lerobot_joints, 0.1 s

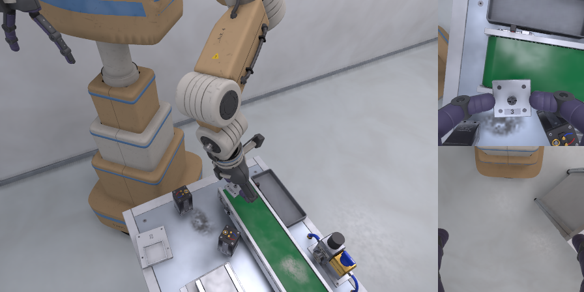R joints 124 -13 -94 92 -77 32 107, 283 24 1117, 0 0 -100, 0 100 0, 126, tips 0 -74 146, 0 74 147. L joints 95 48 -123 67 -77 10 -15, 364 520 910, -20 14 -97, 56 83 0, 31, tips 0 25 130, 0 -23 131. Torso joints 571. Camera 720 560 1461, -64 -16 -75, -28 96 4
{"right_j1.pos": 124.0, "right_j2.pos": -12.8, "right_j3.pos": -93.8, "right_j4.pos": 91.6, "right_j5.pos": -76.8, "right_j6.pos": 32.2, "right_j7.pos": 107.1, "right_grip.pos": 100, "right_thumb_x.pos": 0.0, "right_thumb_y.pos": -74.4, "right_thumb_z.pos": 146.1, "right_index_x.pos": 0.0, "right_index_y.pos": 73.6, "right_index_z.pos": 146.7, "left_j1.pos": 95.3, "left_j2.pos": 48.4, "left_j3.pos": -123.2, "left_j4.pos": 67.3, "left_j5.pos": -77.1, "left_j6.pos": 10.2, "left_j7.pos": -15.3, "left_grip.pos": 25, "left_thumb_x.pos": 0.0, "left_thumb_y.pos": 25.2, "left_thumb_z.pos": 130.4, "left_index_x.pos": 0.0, "left_index_y.pos": -22.6, "left_index_z.pos": 130.9, "t1.pos": 570.6}

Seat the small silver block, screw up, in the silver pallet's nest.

{"right_j1.pos": 123.5, "right_j2.pos": -12.9, "right_j3.pos": -94.0, "right_j4.pos": 91.9, "right_j5.pos": -76.6, "right_j6.pos": 31.6, "right_j7.pos": 107.5, "right_grip.pos": 100, "right_thumb_x.pos": 0.0, "right_thumb_y.pos": -74.4, "right_thumb_z.pos": 146.1, "right_index_x.pos": 0.0, "right_index_y.pos": 73.6, "right_index_z.pos": 146.8, "left_j1.pos": 95.4, "left_j2.pos": 45.2, "left_j3.pos": -123.4, "left_j4.pos": 68.2, "left_j5.pos": -76.4, "left_j6.pos": 9.0, "left_j7.pos": -20.5, "left_grip.pos": 13, "left_thumb_x.pos": 0.0, "left_thumb_y.pos": 19.8, "left_thumb_z.pos": 127.8, "left_index_x.pos": 0.0, "left_index_y.pos": -15.7, "left_index_z.pos": 127.9, "t1.pos": 574.5}
